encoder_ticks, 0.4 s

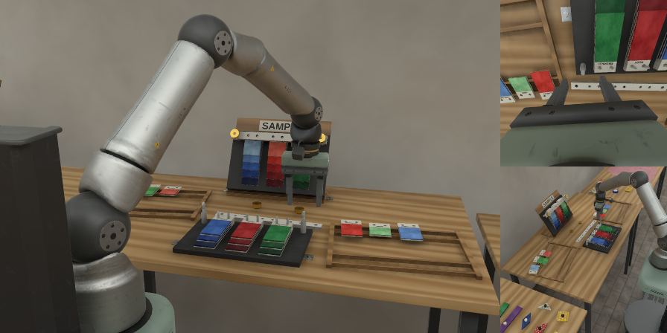R joints 25 38 -1 87 1 56 -30, 561 -254 95, 0 0 -100, -6 100 0, 60. Torso joints 512. Base. Camera -618 -448 533, 92 26 -28, 27 -96 -1
2336,2476,2036,3036,2058,2681,1706,60,512,0,0,2048

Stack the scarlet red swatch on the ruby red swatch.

2398,2612,2038,2828,2053,2752,1626,60,512,0,0,2048
